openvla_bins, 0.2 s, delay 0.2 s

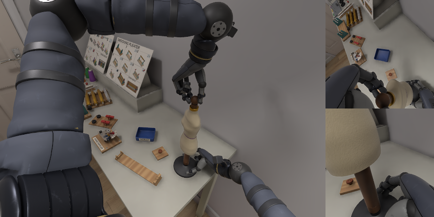R 108 240 703, -75 50 44, -2 -67 74, 66, tips 20 6 125, 24 87 125, 8 87 125, -10 41 64, -21 39 58. L 99 -30 500, 23 90 36, 64 14 -75, 22, tips 15 -28 124, 24 -65 126, 7 -64 125, -10 -41 62, -21 -40 56. Base. Head 45 37. Camera 1438, 0 -80 -60

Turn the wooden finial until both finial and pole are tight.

128 128 128 128 128 128 170 128 128 128 128 128 128 128 128 128 128 128 128 128 128 128 129 128 128 128 201 183 17 128 127 128 128 129 128 128 128 128 128 128 127 128 128 127 128 128 128 128 128
